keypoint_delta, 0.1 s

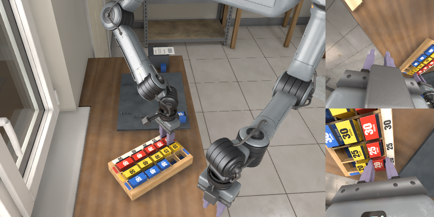R 28 889 824, 0 100 0, -60 0 80, 33. L 149 742 439, 0 100 0, -78 0 63, 30. Base. Camera 946, 1 66 75, 100 -1 0

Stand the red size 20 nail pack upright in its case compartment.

R500500500509500488491500512 L500500500 B500500500
